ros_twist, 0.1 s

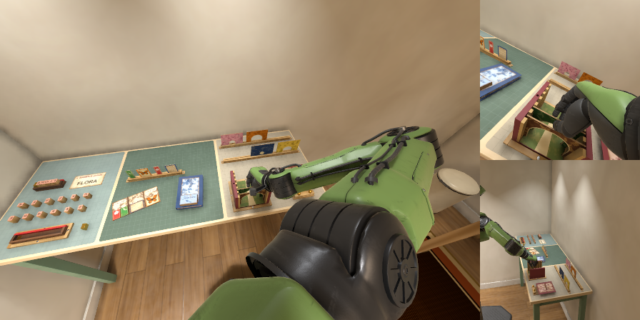R 346 -342 99, 15 13 -98, 85 -52 7, 4, tips 15 37 123, 25 57 126, 7 55 125, -10 43 56. Base. Head -43 49. Camera 107 -54 692, 48 -45 -76, -68 -73 0

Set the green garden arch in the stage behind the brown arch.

twist: {linear: {x: 0.000, y: 0.000, z: 0.000}, angular: {x: 0.00, y: 0.00, z: 0.00}}
gripper: {position: 0.015}
thumb: {thumb_x: 0.001, thumb_y: -0.016, thumb_z: 0.001}
index: {index_x: 0.000, index_y: 0.000, index_z: 0.000}
middle: {middle_x: 0.000, middle_y: 0.000, middle_z: 0.000}
ring: {ring_x: 0.000, ring_y: -0.001, ring_z: 0.022}
cmd_vel: {linear: {x: 0.000, y: 0.000}, angular: {z: 0.00}}
head: {pan: 0.00, tilt: 0.00}
